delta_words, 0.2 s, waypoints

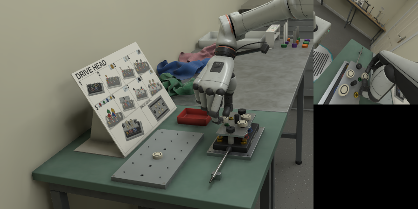R 152 514 1184, -2 100 1, -53 0 -85, 11, tips 24 43 155, 25 87 156, 9 64 89, -15 60 80, -31 59 72. Base. Camera 599, -3 35 94, 100 9 0

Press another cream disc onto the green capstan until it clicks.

R right 10 down 1 away 5 ccw 2 tipright 1 close 11t502519492i504483491m500500500r500500500l501500500 B500500500
